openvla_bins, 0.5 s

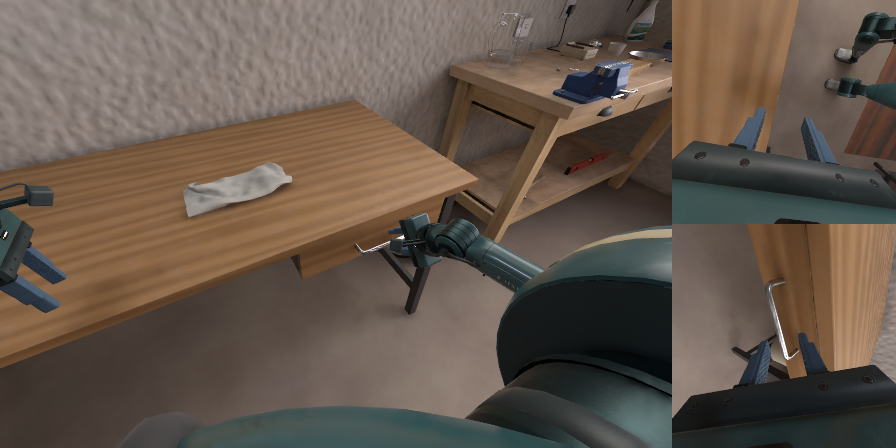R 154 42 737, -34 7 94, -33 -94 -5, 40. L -443 101 455, 16 71 68, 48 55 -68, 51. Base. Head -29 43. Camera 1298, 0 -73 -68

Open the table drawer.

120 135 155 128 128 128 85 128 128 128 128 128 128 119 128 128 128 128 128
